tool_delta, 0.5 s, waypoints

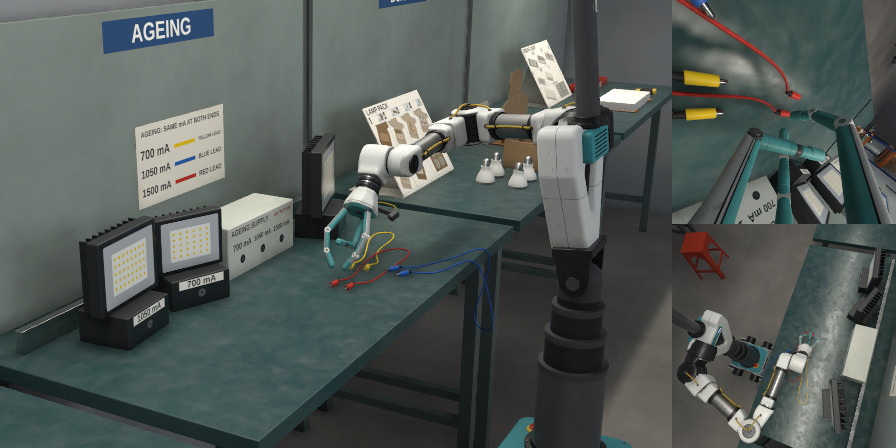R 19 772 2118, -31 73 -61, -34 -68 -65, 47, tips 0 53 154, 16 9 200, -16 9 200. Base. Camera 811, 0 30 95, 100 -1 0

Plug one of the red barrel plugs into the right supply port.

R500483529500500500499t500500501i500501501m499501501
